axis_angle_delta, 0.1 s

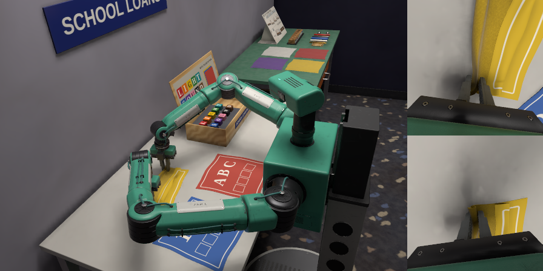R 669 -60 14, 0 0 -100, -98 -19 0, 14. L 627 160 14, 0 0 -100, -98 -19 0, 16. Base. Camera -70 1022 961, 37 -77 -52, -91 -40 -7

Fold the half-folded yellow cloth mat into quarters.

right position: 0.1 -0.1 -0.4; rotation: -0.66 0.58 -0.48 0.4; gripper: 1.1
left position: 0.1 0.0 -0.4; gripper: 1.3
base: 0.0 0.0 0.0
